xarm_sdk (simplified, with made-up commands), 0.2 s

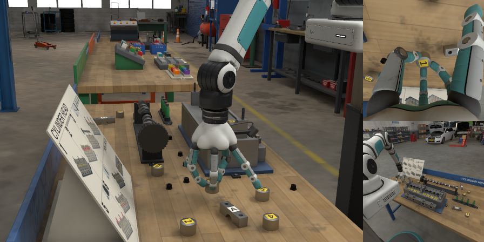R 581 346 55, 1 0 -100, 74 67 0, 29, tips 0 -22 146, 104 -34 137, 13 19 146, -13 19 146, -104 -34 137. Base. Camera 816 1286 466, -16 -95 -26, -99 16 1
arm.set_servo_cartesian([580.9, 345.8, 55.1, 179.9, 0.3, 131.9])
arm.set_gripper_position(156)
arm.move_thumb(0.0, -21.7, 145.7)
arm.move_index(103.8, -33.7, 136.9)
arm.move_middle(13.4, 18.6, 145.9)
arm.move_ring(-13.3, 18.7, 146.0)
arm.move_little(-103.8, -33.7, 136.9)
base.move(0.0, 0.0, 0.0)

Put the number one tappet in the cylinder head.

arm.set_servo_cartesian([577.1, 336.9, 107.1, 180.0, 0.1, 125.8])
arm.set_gripper_position(78)
arm.move_thumb(0.0, -2.7, 134.7)
arm.move_index(98.4, -31.7, 140.4)
arm.move_middle(3.0, 4.1, 136.9)
arm.move_ring(-3.2, 4.3, 137.0)
arm.move_little(-98.4, -31.7, 140.4)
